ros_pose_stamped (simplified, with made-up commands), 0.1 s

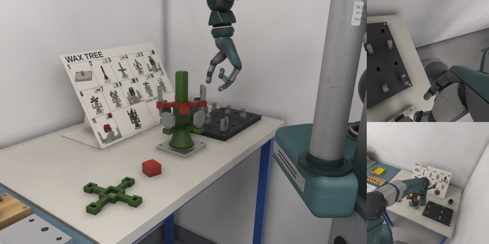R 420 294 986, 6 50 -87, -28 -82 -49, 15, tips 15 26 124, 15 68 125, 7 44 74. Base. Camera -572 439 1220, 94 -5 -34, -5 -100 1
pose: {position: {x: 0.4198, y: 0.2936, z: 0.9863}, orientation: {x: -0.955, y: 0.145, z: 0.009, w: 0.260}}
gripper: {position: 0.0148}
thumb: {thumb_x: 0.0152, thumb_y: 0.0260, thumb_z: 0.1245}
index: {index_x: 0.0151, index_y: 0.0679, index_z: 0.1254}
middle: {middle_x: 0.0066, middle_y: 0.0436, middle_z: 0.0739}
base: {forward: 0.0000, left: 0.0000, turn_left: 0.000}

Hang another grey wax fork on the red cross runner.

pose: {position: {x: 0.4367, y: 0.2692, z: 0.9403}, orientation: {x: -0.923, y: 0.277, z: -0.054, w: 0.261}}
gripper: {position: 0.0150}
thumb: {thumb_x: 0.0153, thumb_y: 0.0258, thumb_z: 0.1244}
index: {index_x: 0.0151, index_y: 0.0669, index_z: 0.1254}
middle: {middle_x: 0.0065, middle_y: 0.0438, middle_z: 0.0736}
